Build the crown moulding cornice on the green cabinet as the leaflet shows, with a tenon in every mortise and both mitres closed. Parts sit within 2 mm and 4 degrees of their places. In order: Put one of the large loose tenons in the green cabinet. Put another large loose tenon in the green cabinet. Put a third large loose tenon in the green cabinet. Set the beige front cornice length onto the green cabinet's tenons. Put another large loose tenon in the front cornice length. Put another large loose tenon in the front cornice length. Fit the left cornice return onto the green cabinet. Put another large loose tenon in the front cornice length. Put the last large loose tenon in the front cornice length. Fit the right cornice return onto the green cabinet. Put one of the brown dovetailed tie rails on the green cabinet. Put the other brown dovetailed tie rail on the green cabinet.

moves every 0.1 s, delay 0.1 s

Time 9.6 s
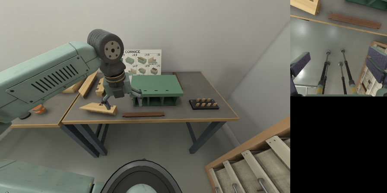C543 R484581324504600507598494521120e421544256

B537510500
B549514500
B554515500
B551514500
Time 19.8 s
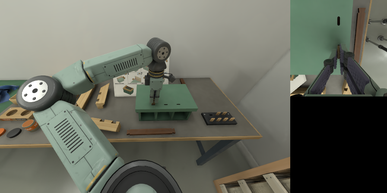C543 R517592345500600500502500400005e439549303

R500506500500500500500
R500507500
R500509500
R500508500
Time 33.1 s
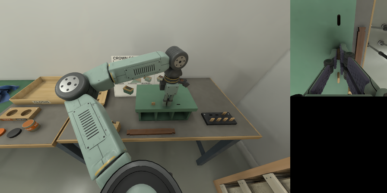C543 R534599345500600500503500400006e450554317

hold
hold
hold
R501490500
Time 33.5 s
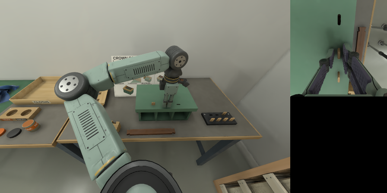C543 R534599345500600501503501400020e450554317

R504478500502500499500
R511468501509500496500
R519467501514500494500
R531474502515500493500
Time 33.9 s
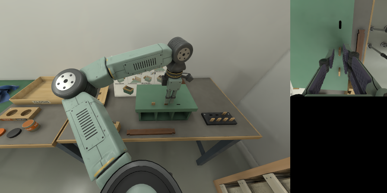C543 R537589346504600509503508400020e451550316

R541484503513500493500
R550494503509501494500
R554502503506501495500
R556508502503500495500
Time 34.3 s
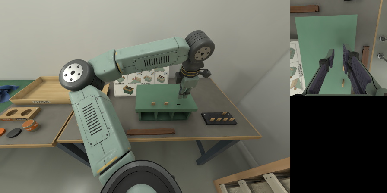C543 R555583347512596524503524403020e458544318

R556512502501500495500e544511526
R557514502500501496500e547522529
R556516503499501496500e548521525
R556517503499500497500
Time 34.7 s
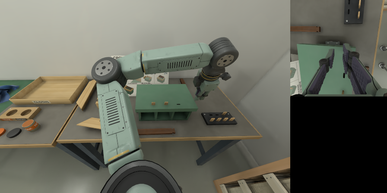C543 R578588348518595525504525403020e476547328

R554517502498500498500
R554519502497500499500
R554521502496500500500
R552522502495500502500
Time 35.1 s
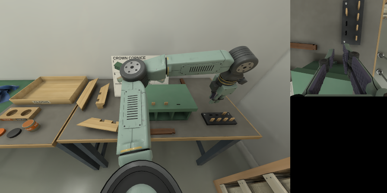C543 R600595349519596522505521402020e496550335

R552524502493501504500
R548528503491501508500
R545531502490500510500
R537530501491500510500
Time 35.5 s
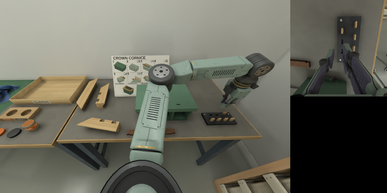C543 R621605350511599510503510401020e521555335

R528528501493500508500
R517525501495500505500
R510523501497500503500
R503514501
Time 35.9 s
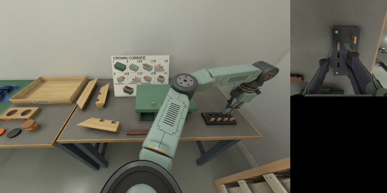C543 R631616350500600500503500400020e542562329

hold
hold
hold
hold
hold
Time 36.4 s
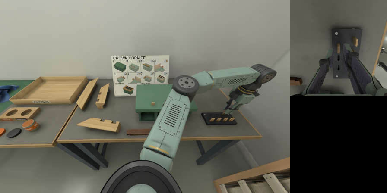C543 R632619350500600500502500400020e544564329

hold
R500507500
R500514500
R500517500
R501515500
R501509500
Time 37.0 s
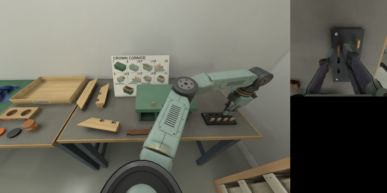C543 R632624350500600500502500400020e544567330

hold
hold
R499500500500500500480
hold
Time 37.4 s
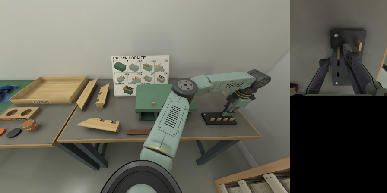C543 R632625350500600500502500400020e544567330

hold
hold
hold
hold
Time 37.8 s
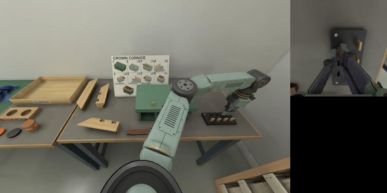C543 R632625350500600500502500400006e544567330

hold
hold
hold
hold
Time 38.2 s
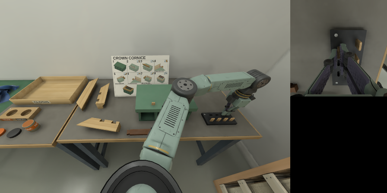C543 R632625350500600500502500400005e544567330

R500489500
R499478500501500499500
R494470500504500495500
R487468500507500492500
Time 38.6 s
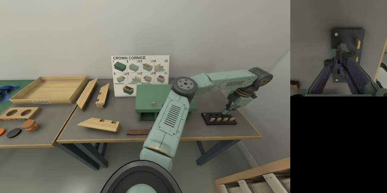C543 R632621350500600501502501400005e543565330

R477465500509500489500
R469463500509500489500
R461466499507500492500
R455470499505500496500
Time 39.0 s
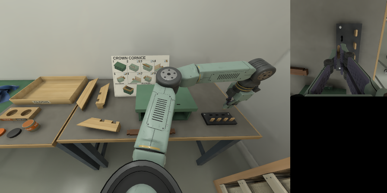C543 R623607350514598513503513401005e525557334

R453475498503500499500
R451476498
R449477498501500502500
R450479498
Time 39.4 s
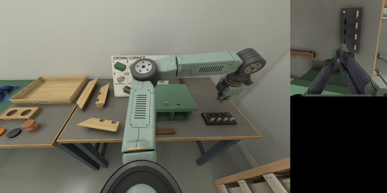C543 R604596349519596519504519402005e503550335

R449481497499499503500
R448482498498499504500
R447483498497500505500
R447485497496500505500
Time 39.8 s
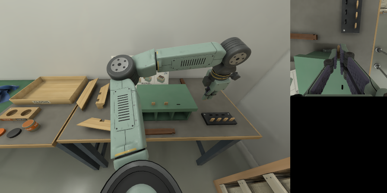C543 R583588348516597520504519402005e485545331

R448491497493500506500
R449497497490500508500
R456506497488500509500
R466513498489500508500
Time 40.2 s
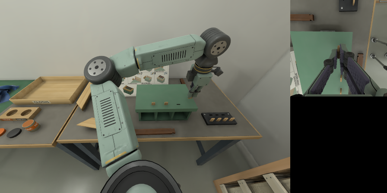C543 R562583346508599512503511401005e470545326

R480517499492500506500
R490517500
R497511500498500501500
R499505500
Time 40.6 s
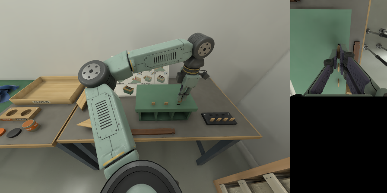C543 R552589346500600501503501400005e466548325

hold
hold
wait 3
R500501500
R500504500
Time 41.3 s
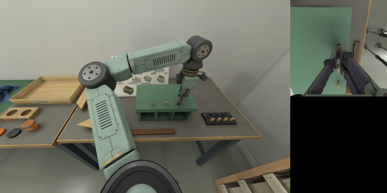C543 R552591346500600500503500400005e466549325

R500506500
R500506500501501500500
R500506500
R500506500500500500500
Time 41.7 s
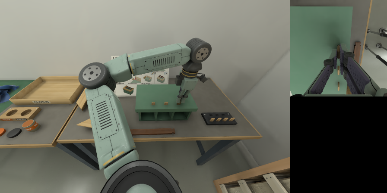C543 R552593346500600500502500400005e466550325

R501506500
R501507500
R500509500
R500509500
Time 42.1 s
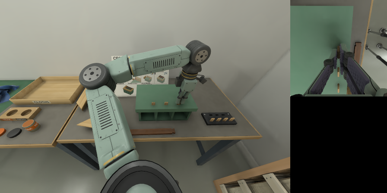C543 R552594346500600501502501400005e466550326

R500511500
R500512500
R500513500
R500514500
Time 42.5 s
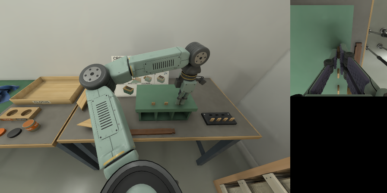C543 R552596346500600501502501400005e465551326

R500514500
R500514500
R500514500
R500514500
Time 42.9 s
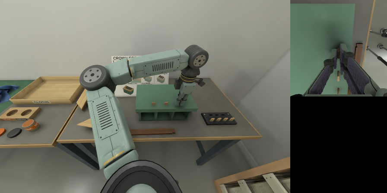C543 R552598346500600501502501400005e465552326

R500514500
hold
hold
hold
